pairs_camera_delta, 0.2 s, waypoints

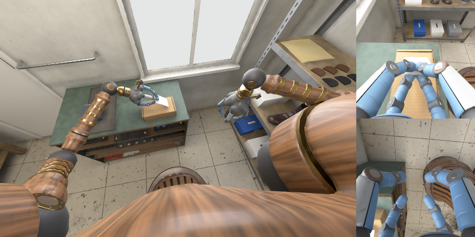R 308 -22 746, 0 49 87, -52 74 -42, 60, tips 0 -40 179, 39 0 179, 0 40 179, -40 0 179. L -156 -138 855, 81 11 58, 55 22 -81, 2, tips 0 12 179, 12 1 179, 1 -10 179, -10 1 179. Base. Camera 841, 0 -50 -87

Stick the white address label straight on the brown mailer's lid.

R: position x=-1 y=+0 z=+0 rotation rx=+0.0 ry=+0.4 rz=+0.6 grip=+1 thumb thumb_x=+0 thumb_y=+0 thumb_z=+0 index index_x=+0 index_y=+0 index_z=+0 middle middle_x=+0 middle_y=+0 middle_z=+0 ring ring_x=+0 ring_y=+0 ring_z=+0 | L: position x=-1 y=+0 z=+0 rotation rx=+0.0 ry=-0.1 rz=+0.1 grip=-1 thumb thumb_x=+0 thumb_y=-11 thumb_z=-6 index index_x=-13 index_y=-1 index_z=-8 middle middle_x=-2 middle_y=+18 middle_z=-11 ring ring_x=+16 ring_y=+0 ring_z=-10 | base forward=+1 left=+0 turn_left=+0.0
